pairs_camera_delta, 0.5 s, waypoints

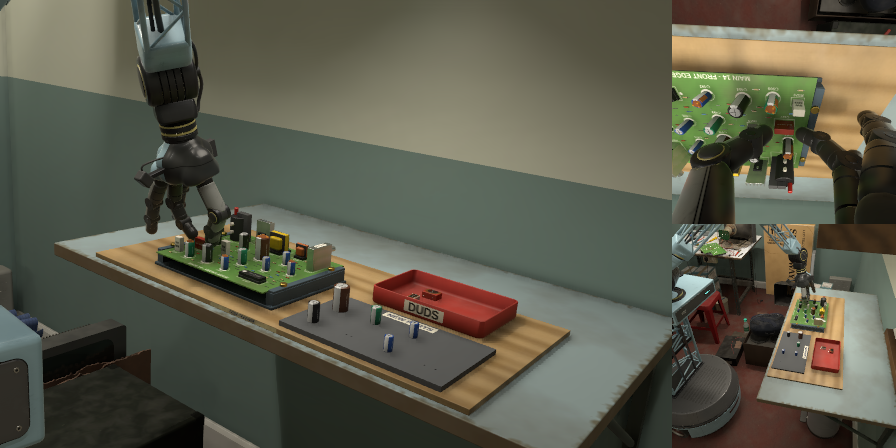R -240 13 1210, 10 89 45, -78 -21 59, 30, tips 0 -27 175, 30 102 173, 0 26 178, -30 102 173. Base. Camera 1213, 8 -96 -26

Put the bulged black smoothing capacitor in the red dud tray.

position x=+26 y=-65 z=+23 rotation rx=+2.2 ry=-10.5 rz=-0.8 grip=-4 thumb thumb_x=+0 thumb_y=+2 thumb_z=+0 index index_x=+0 index_y=+23 index_z=-16 middle middle_x=+0 middle_y=-2 middle_z=+0 ring ring_x=+0 ring_y=+22 ring_z=-16 | base forward=+0 left=+0 turn_left=+0.0
